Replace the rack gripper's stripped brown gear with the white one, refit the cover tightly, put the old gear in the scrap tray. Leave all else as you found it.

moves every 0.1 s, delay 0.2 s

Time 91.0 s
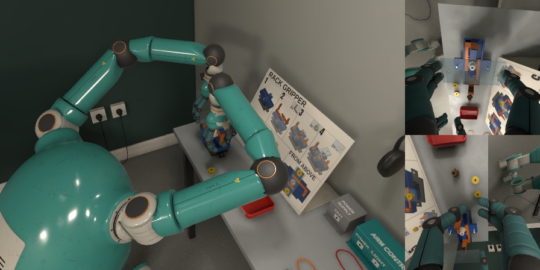C543 R512700453501600501408501461018t500482645i512518647m488517646e539660385 L508700494500600501591500542107t500562646i512438647m488438647e435646507

R500538499 L499512500
R500525500 L500504500499500499500
R500512500
hold
hold
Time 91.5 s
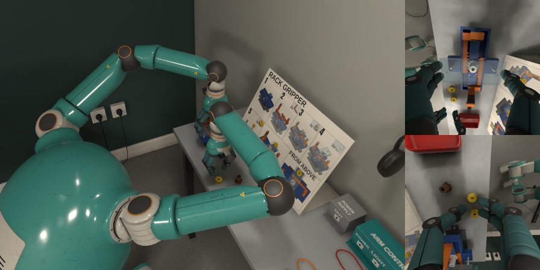C543 R513719447501600500409501458018t500482645i512518647m488517646e542668378 L509711491500600500591500542107t500562646i512438647m488438647e436650508

hold
R500500500t500494500i500506500m500506500 L500501501
L501503501
L501504501
L501505500501499500500
L500505500
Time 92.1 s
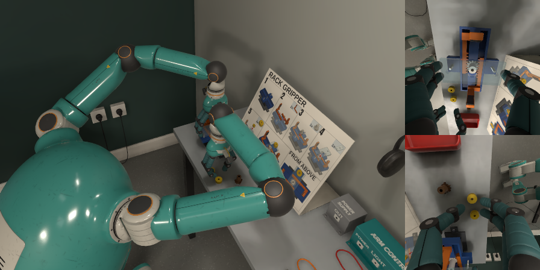C543 R513720447501600500409500458028t500477645i512522647m488522646e542669378 L510712491500600499591500542107t500562646i512438647m488438647e436651508

L500505500
L500505500
L500505500
L500505500
L500505500
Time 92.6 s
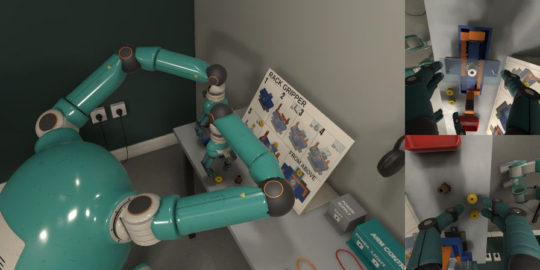C543 R513720447501600500409500458030t500476645i512523647m488523646e542669378 L510715491500600500590500543107t500562646i512438647m488438647e437652508

L500506500
L500505500
L500504500
hold
hold
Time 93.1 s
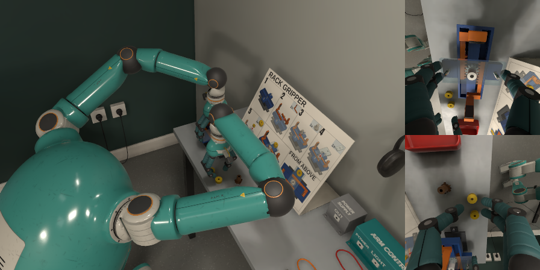C543 R513720447501600500409500458030t500476645i512523647m488523646e542669378 L510718491500600500590500543107t500562646i512438647m488438647e437653509

Lt500490501i500508501m500508501
Lt500497501i500503501m500503501
Lt500501500i500499500m500499500
Lt500502500i500498500m500498500
Lt500503500i500497500m500497500
Lt500504500i500496500m500496500
Lt500506500i500494500m500495500
Li500496500
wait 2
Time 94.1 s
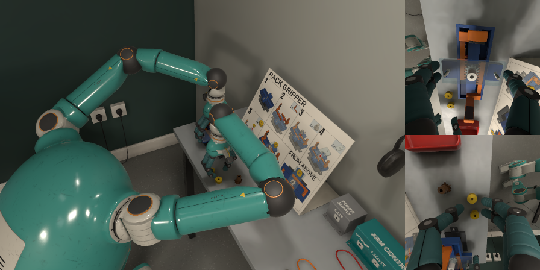C543 R513720447501600500409500458030t500476645i512523647m488523646e542669378 L510718491500600500590500543119t500568646i512432646m488432646e437653509

L500498500
L500490500
L500478500
L499463501
L496454506
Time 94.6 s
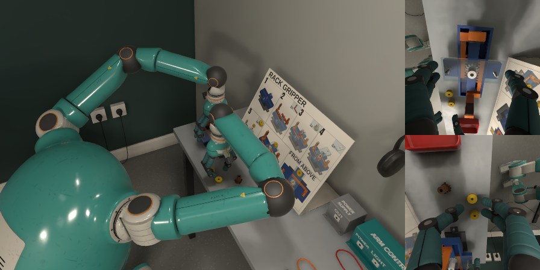C543 R513720447501600500409500458030t500476645i512523647m488523646e542669378 L510715491500600500590500543123t500571646i512430646m488430646e437652508

L486462521
L475478537e474489518
L469492547e467494525
L467498548500501501500e466500526
L466500549e466503525
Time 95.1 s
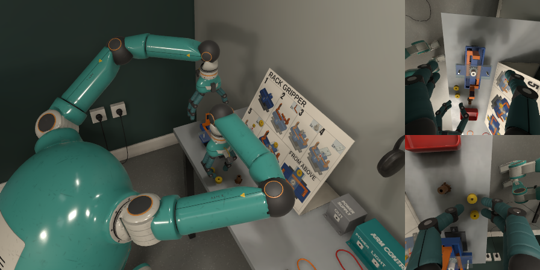C543 R513720447501600500409500458030t500476645i512523647m488523646e542669378 L502697502501600500590499543123t500571646i512430646m488430646e430645511

L466501549e466503522
L466501548500500500500
L468500545
L476500536
L484500524
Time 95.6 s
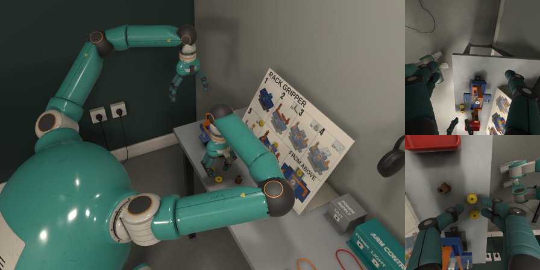C543 R513720447501600500409500458030t500476645i512523647m488523646e542669378 L483697528501600500591500542123t500571646i512430646m488430646e411646523

L492500512
hold
hold
hold
R501507501
R501515501e501502498
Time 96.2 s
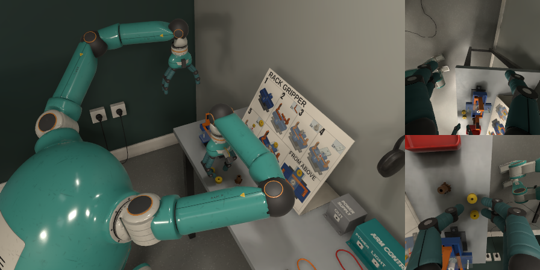C543 R513720447501600500409500458030t500476645i512523647m488523646e542669378 L477697537500600500591500542123t500571646i512430646m488430646e404648527

R501521500
R501522500
R501518500
R500512500
hold
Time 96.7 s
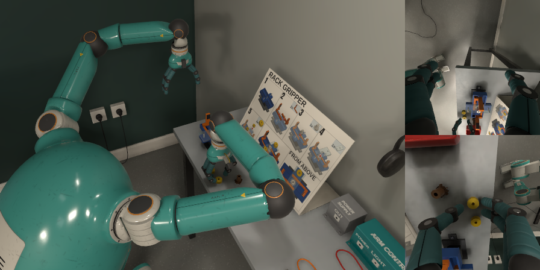C543 R513728447501600500409500458030t500476645i512523647m488523646e543671378 L477697537500600500591500542123t500571646i512430646m488430646e404648527

R500502500
R500500500
hold
Rt500504500i500496500m500497500
Ri500495500m500496500
Rt500504500i500495500
Rt500504500i500495500m500496500
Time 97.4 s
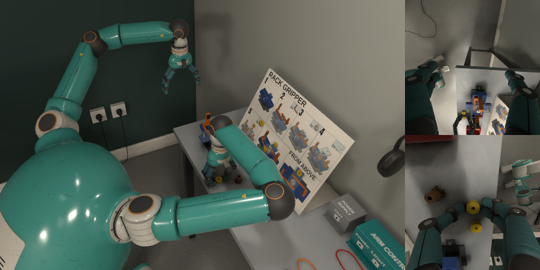C543 R513731447501600500409500458029t500476645i512523647m488523646e543673378 L478697537500600500591500542123t500571646i512430646m488430646e404648527

Rt500504500i500495500m500496500
Rt500504500i500495500m500496500
Rt500502500i500495500m500496500
Rt500499500i500500499m500496500
Rt500503499i500497499m500499500
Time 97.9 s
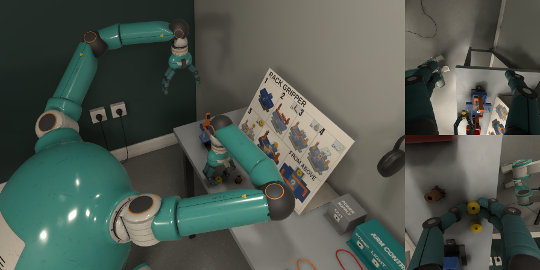C543 R513731447501600500409500458017t500482645i512516647m488517646e543673378 L478697537500600500591500542123t500571646i512430646m488430646e404648527

Rt500508497i500494498m500497499
Rt500513495i500491497m500494497
Rt500510497i500493498m500495498
R500499500i500492498m500494498
R500492500
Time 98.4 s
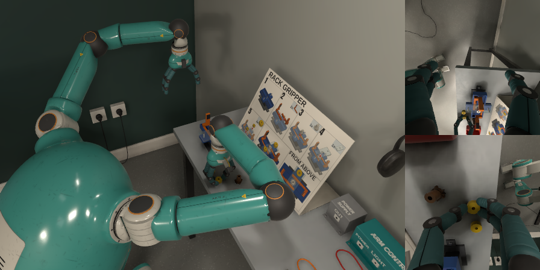C543 R513731447501600500409500458015t500483645i512515647m488516646e543673378 L478697537500600500591500542123t500571646i512430646m488430646e404648527

R500481500501500501500i500492497
R500468500
R501458500500500500500
R501451501499499500500e495480503
R500449503499497500500t500509496e494479507
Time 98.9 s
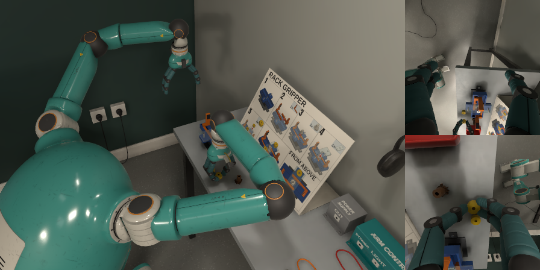C543 R513723447500600501409500458014t500484645i512515647m488516646e543670378 L478697537500600500591500542123t500571646i512430646m488430646e404648527

R502458516500490500500t500510496i500492497m500493498e494484519
R505469532500484500500t500511495i500491496m500492497e494490532
R506484544500481500500t500512495i500489496m500491497e493497543
R507496550500480499500e491501546
R508501553500480499500e488504548
